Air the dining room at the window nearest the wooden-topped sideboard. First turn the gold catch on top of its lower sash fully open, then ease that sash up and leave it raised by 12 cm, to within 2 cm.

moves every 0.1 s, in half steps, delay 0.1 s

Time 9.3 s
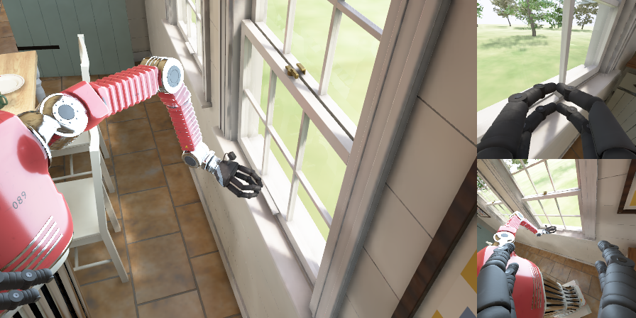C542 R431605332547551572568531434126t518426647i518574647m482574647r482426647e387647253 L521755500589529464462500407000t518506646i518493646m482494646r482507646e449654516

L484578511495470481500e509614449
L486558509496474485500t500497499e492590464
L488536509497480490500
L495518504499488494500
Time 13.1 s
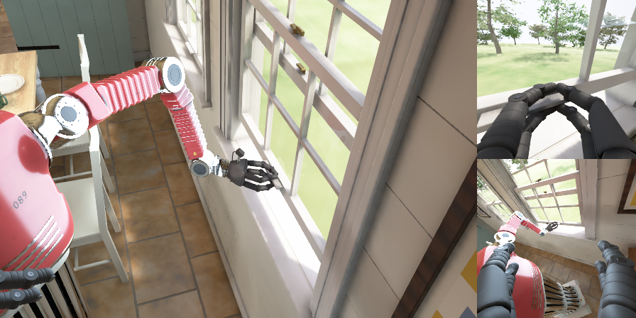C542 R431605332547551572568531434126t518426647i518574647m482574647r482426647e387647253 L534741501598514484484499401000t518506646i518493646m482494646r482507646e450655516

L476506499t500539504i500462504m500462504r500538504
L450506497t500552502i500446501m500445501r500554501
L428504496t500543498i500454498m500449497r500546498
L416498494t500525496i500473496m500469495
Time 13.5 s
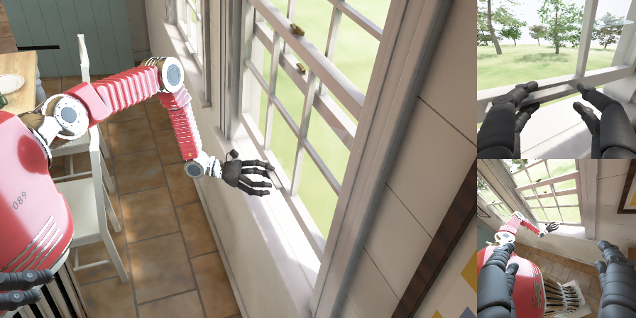C542 R431605331547551572568531434126t518426647i518574647m482574647r482426647e387647253 L527742500598513484484500401080t518549650i518453651m482454650r482546650e449655516

L416494494t500510497i500490497m500489497
L418490493t500503498m500499499
L422490494r500501499
L441492495t500499500
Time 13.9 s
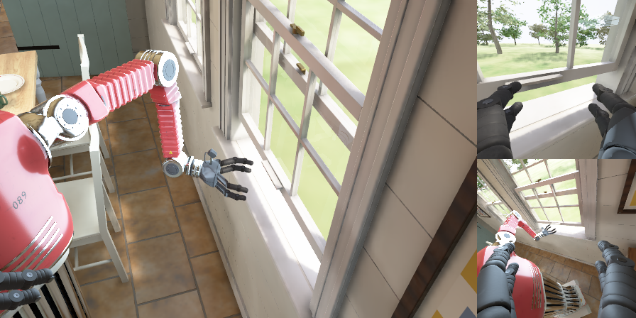C542 R431605332547551572568531434126t518426647i518574647m482574647r482426647e387647253 L510740499598514485484500401112t518564647i518436647m482436646r482563647e446651519

L460494497i500501500m500501501
L481496498m500501500
hold
hold
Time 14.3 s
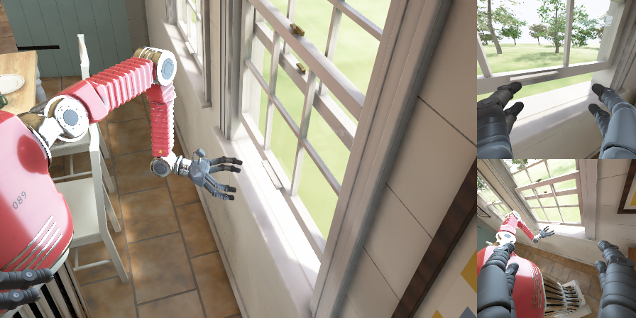C542 R431605332547551572568531434126t518426647i518574647m482574647r482426647e387647253 L503740498598514484484500401111t518563647i518437647m482437647r482563646e444650520

hold
hold
hold
hold
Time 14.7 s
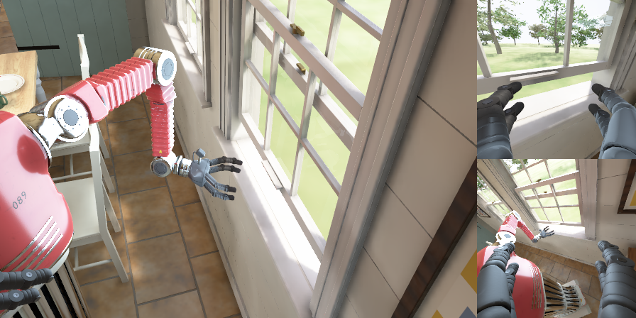C542 R431605332547551572568531434126t518426647i518574647m482574647r482426647e387647253 L503740498598514484484500401111t518563647i518437647m482437646r482563646e444650520

hold
hold
hold
hold
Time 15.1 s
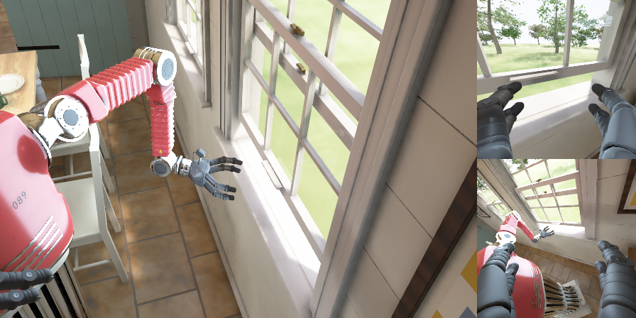C542 R431605332547551572568531434126t518426647i518574647m482574647r482426647e387647253 L503740498598514484484500401111t518563647i518437647m482437646r482563646e444650520

done
